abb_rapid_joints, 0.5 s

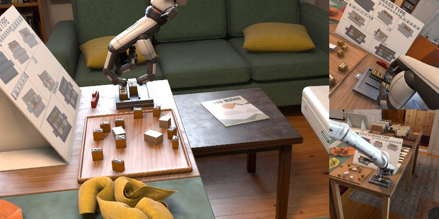R joints 28 23 109 46 34 -84, 636 -179 31, 0 11 -99, 100 8 0, 13, tips 24 42 155, 26 88 157, 9 64 89, -14 61 79, -31 60 72. Torso joints 431. Camera 503 997 474, 4 -91 -40, -100 -2 -5
MoveAbsJ [28.2,22.7,109.0,46.2,34.0,-83.7], vmax, fine, tool0;
g_MoveTo 12.9;
Set_thumb [24.2,41.8,155.4];
Set_index [25.6,88.5,156.8];
Set_middle [9.3,63.6,89.1];
Set_ring [-14.1,60.7,79.4];
Set_little [-31.4,59.6,72.0];
Set_torso [430.5];

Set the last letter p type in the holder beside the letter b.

MoveAbsJ [28.1,21.3,108.8,43.8,37.2,-85.8], vmax, fine, tool0;
g_MoveTo 13.4;
Set_thumb [24.3,42.0,155.4];
Set_index [25.8,89.2,157.9];
Set_middle [9.3,63.2,89.3];
Set_ring [-13.1,60.7,79.4];
Set_little [-32.4,59.6,72.0];
